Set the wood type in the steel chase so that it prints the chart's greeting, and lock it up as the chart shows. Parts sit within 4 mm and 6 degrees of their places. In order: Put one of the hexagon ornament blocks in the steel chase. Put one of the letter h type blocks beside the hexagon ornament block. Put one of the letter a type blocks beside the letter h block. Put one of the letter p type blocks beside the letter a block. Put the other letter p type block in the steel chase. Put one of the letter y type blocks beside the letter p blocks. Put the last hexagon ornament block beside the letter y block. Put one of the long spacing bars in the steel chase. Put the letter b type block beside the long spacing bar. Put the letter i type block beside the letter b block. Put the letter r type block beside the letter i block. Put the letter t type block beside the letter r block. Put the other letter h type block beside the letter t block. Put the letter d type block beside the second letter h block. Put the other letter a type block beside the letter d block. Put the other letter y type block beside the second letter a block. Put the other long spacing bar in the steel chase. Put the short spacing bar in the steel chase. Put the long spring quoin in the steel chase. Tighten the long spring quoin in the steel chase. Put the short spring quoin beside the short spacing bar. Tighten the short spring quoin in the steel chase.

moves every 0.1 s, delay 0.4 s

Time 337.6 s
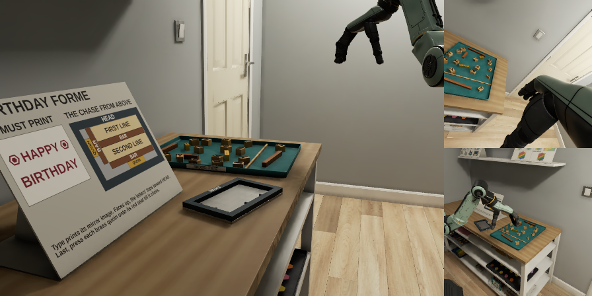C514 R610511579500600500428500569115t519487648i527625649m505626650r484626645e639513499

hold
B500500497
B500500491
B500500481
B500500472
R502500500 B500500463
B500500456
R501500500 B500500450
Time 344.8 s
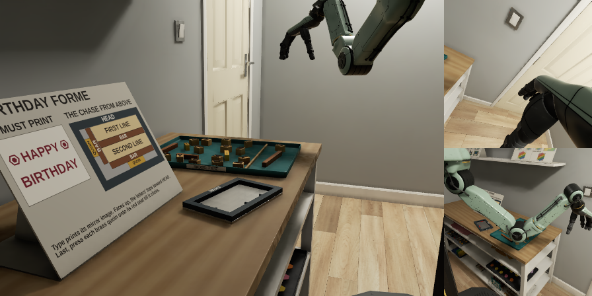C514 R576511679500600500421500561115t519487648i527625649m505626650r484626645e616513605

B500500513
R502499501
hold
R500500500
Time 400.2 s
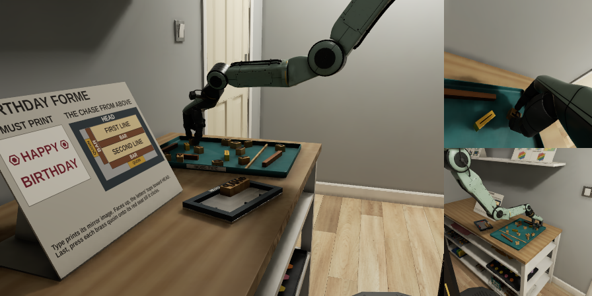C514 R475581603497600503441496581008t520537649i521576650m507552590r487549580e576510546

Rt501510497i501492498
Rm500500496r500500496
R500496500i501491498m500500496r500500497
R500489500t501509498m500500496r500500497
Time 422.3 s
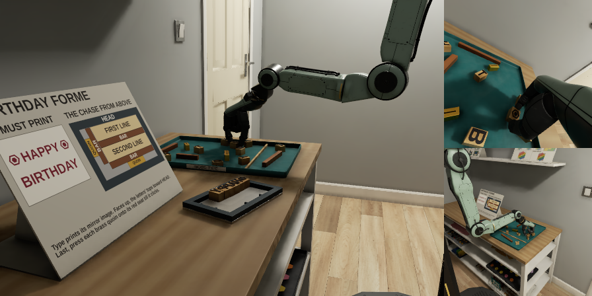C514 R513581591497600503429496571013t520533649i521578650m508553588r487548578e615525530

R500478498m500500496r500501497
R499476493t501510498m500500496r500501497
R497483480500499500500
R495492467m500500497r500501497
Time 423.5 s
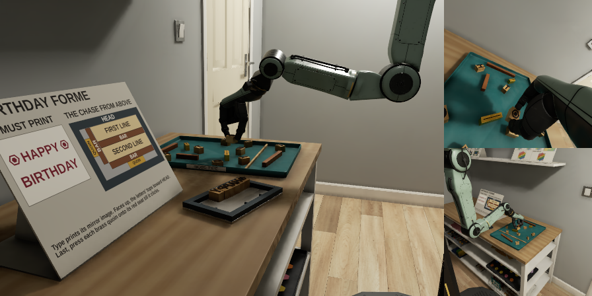C514 R508569562495600505427493568013t520534648i520578650m509554576r487551568e620525526

R493500447500498500500
R493500447500498500500
R492501447499498501500
R492502448500498501500
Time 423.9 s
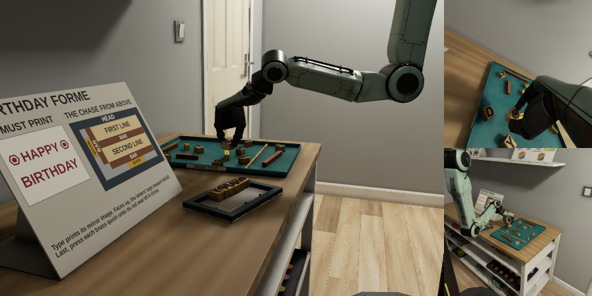C514 R505569536493600506426491566013t520534648i520578650m509554575r487551567e619525523

R493502448500498500500
R493502448500498500500
R493502448500498501500
R492502448
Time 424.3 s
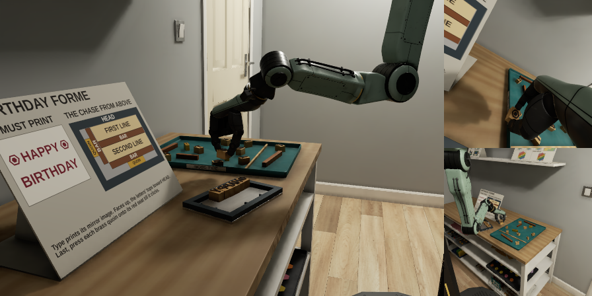C514 R501569512492599508424489564013t520534648i520578650m509554575r487551567e613524519

R493502447499498500500
R493502448500498500500
R493502450500498501500
R494502454500498501500
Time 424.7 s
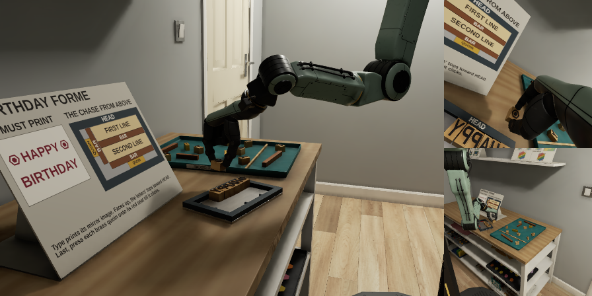C514 R498570489490599509423487562013t520534648i520578650m509554575r487551567e604522511

R496502465
R497501479499499500500
R499500491
hold
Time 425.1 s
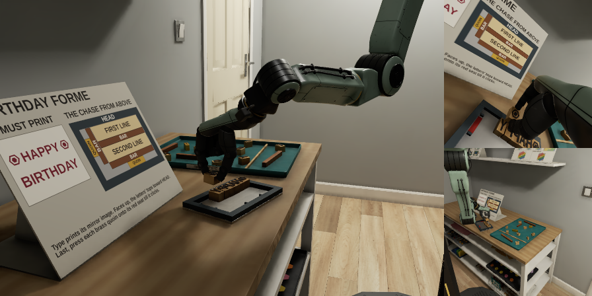C514 R494571467489599509421486560013t520534648i520578650m509554575r487551567e595517499

hold
hold
hold
hold
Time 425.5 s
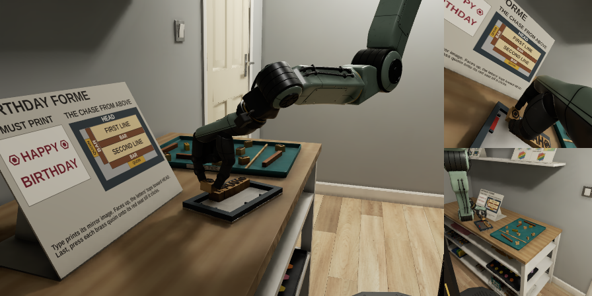C514 R494572461489599509421486559013t520534648i520578650m509554575r487551567e593516496

hold
hold
hold
R500503501
R500508501500501500500
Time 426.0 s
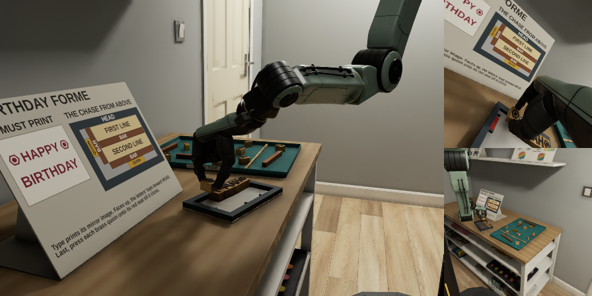C514 R494572461489599508421486559013t520534648i520578650m509554575r487551567e593516496

R500512500
R500514500500501501500
R501513501
R501510501
R503506503
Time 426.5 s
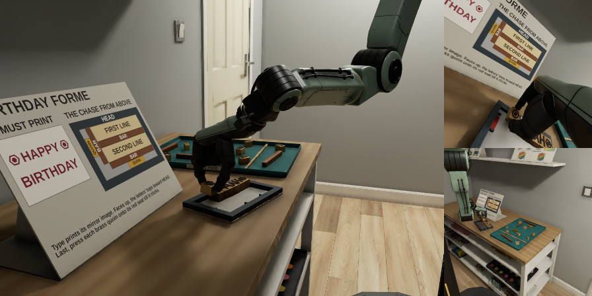C514 R494575461489599508421486560013t520534648i520578650m509554575r487551567e593516496

R504502505
R502501504
hold
R500500500
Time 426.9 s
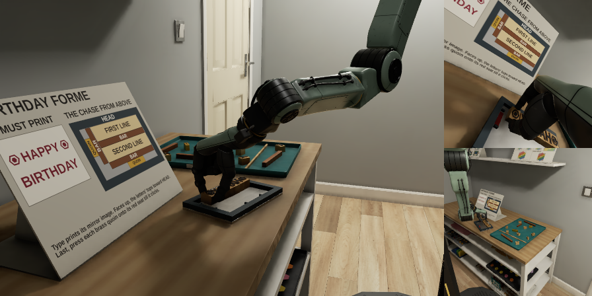C514 R494580462488599509422485561013t520534648i520578650m509554575r487551567e593516496

hold
Rt500508498i501492498r500501500
Rt500503499i500497499r500501500
Rt500499500i500501500r500499500
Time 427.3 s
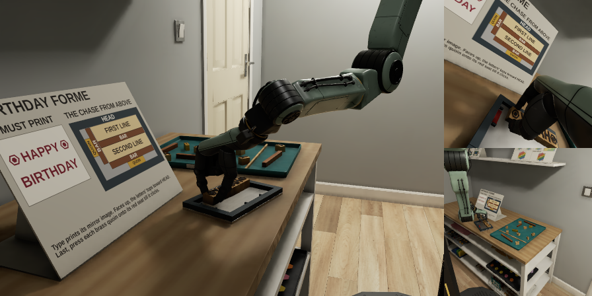C514 R495580463488599509422486561013t520534648i520578650m509554575r487551567e594516497

Rr500499500
Rt500499500i500501500
Rt500499500i500501500
Rt500497500i499503500
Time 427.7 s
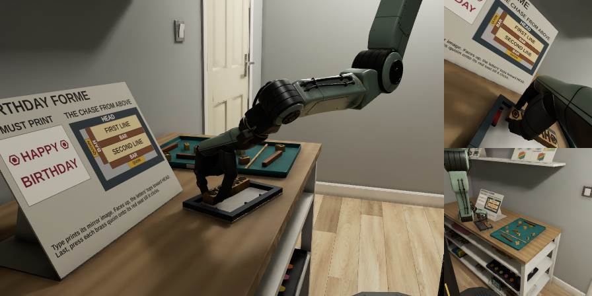C514 R495580463488599509422486561014t519533648i520578650m509554575r487552567e594516497

hold
Ri500502500m500500501r500500501
Rt501500500
R500499500m500499506r500499505
R500493500m500498509r500498507
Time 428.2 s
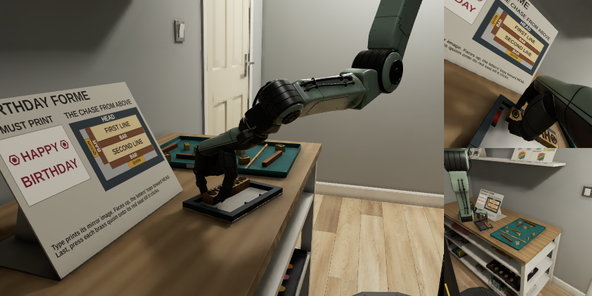C514 R495580463488599509422486561017t519531648i520581650m509554575r487551567e594516497

R500486501m500498509r500498508
R500480503m500498505r500499507
R498477507t499500500m499500503
R494483518500499499500m499500503r500500503
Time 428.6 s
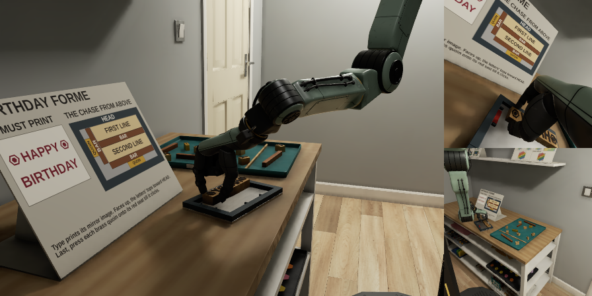C514 R495580463488599509422485561019t520530648i520582650m509554577r487550569e594516497

R490492531500498499500
R486498541500497499500m500501502
R484498546499497499500
R484498549499497499500m500501501
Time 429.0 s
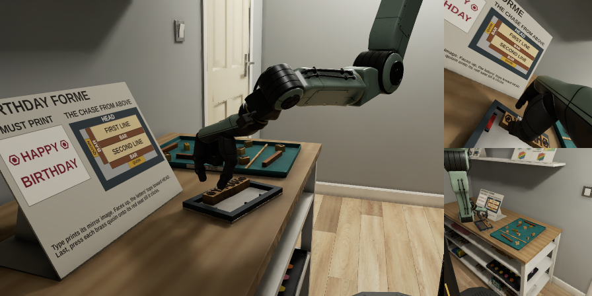C514 R494571464488599508422486561018t520530648i520583650m508551586r487548578e595517498

R484498549500497500500
R484499549500497500500
R484499549500497500500
R484499548500497500500
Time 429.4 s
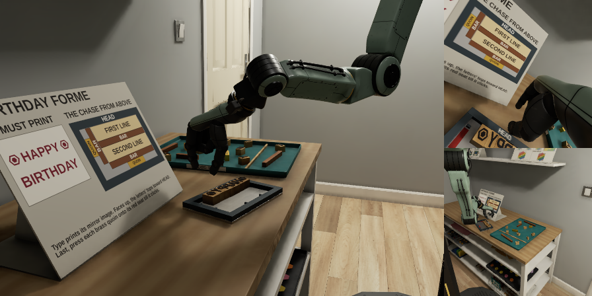C514 R488569484490599507419488557019t519530648i520583650m508552589r487548580e596520509

R484500548500497499500
R484500549500497499500
R484500549500497500500
R484500548500497500500
